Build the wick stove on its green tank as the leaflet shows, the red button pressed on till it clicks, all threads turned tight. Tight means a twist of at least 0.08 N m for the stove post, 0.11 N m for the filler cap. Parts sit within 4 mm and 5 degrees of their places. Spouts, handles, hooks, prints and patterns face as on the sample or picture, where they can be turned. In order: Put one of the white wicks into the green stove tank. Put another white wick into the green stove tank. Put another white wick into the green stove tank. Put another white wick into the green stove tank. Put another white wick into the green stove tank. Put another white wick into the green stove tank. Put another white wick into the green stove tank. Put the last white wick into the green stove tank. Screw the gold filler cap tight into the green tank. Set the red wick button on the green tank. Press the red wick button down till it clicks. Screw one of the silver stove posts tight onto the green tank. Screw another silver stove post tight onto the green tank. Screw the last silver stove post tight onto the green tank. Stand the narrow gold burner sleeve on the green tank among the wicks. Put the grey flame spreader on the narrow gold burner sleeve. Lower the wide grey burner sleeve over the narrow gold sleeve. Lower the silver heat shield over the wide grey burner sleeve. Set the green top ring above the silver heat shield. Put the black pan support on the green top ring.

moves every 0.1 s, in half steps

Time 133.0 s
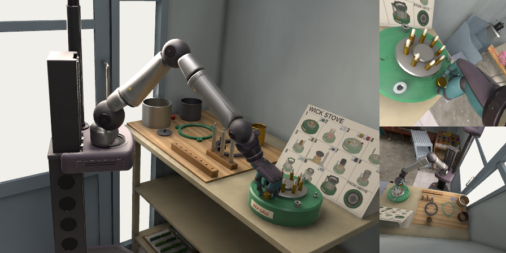C522 R575675543499600502587502451012t516528624i515566625m507544565r490541558l479540553e494576603

R496498499496620499500e584632708
R498498502496626501500m500501498r499501499l500501499
R498496502496632501500
R498496502496636501500t498521494r500501499
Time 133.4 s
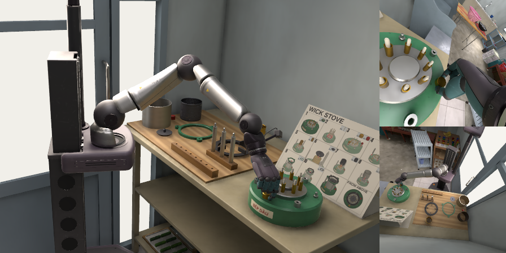C522 R574675543501600502537502407013t518527624i515565625m507544563r490541557l478541551e507597631

R498498502495628503500
R498498502495592503500r500502499
hold
R496498501498522502500
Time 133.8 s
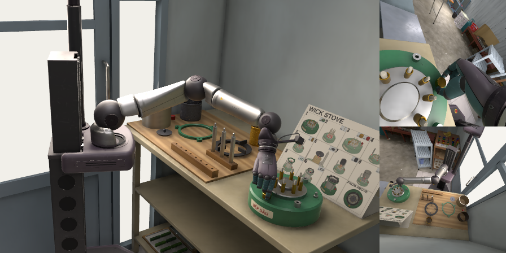C522 R575675543500600500484500401013t515527624i515565625m507545563r490543556l478542551e513615633

hold
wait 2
R498500500500500500500
hold
hold
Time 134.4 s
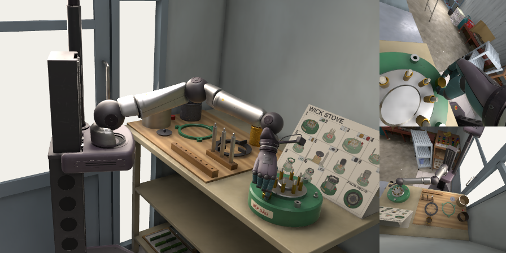C522 R575675543500600499478499402013t515527624i515565625m507545563r490543556l478542551e514616633

hold
hold
R498500500500500500500
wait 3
R496500499500494500500t500514496i502486496
R496498501502490500500t500503499i500497499
R496496501502480500500t500498500i500502500
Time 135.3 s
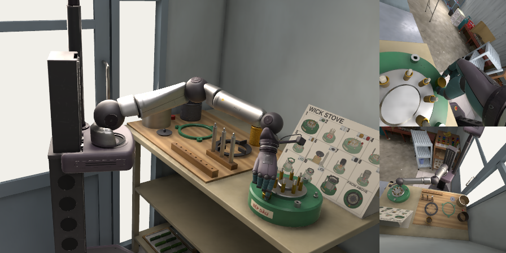C522 R575675543500600499479499402013t515526624i515565625m507545563r490543556l478542551e514616633

R496496501502466500500t500497500i500504500
R498494500500432498500t499494500i500506500m500500501r500499501l500500501
R500492500500396498500i500506500m500499506r500498504
R500494500500376498500t500497500i500504500m500498507r500499503l501498505
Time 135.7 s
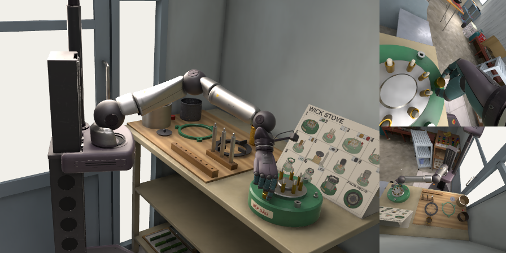C522 R575674543500600501510501400022t515521624i515571625m507544564r490542557l478542552e510607635

R498496500500370500500m500499507r500498506l500499503
R498498500498372500500t500501500m499500506r500500504l501497504e421338360
R500498502498374498500r500499503l501498503
R501494504499376496500r500500502l501499503
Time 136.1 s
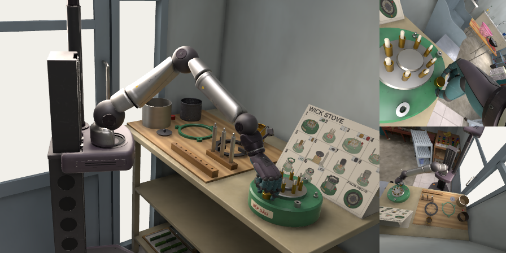C522 R574674543498600502571503430023t515520624i515573625m506543573r490541562l479538556e499582616

R504490503499374496500m500501501r500500502e415430298
R504488503499370494500r500500502e432470314
R504488501501362494500m500500501r500500502l500500501e457508335
R504490501501354494500m500500501l500500501e481540354
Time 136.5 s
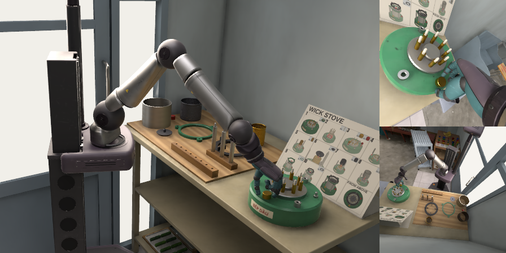C522 R574674544497600500598503483023t515521624i515573625m506544573r490541565l479539558e489574587

R502494500503346494500e507570371
R498496500503344494500
R496504501505346497500i500501501
R494510501504352499500
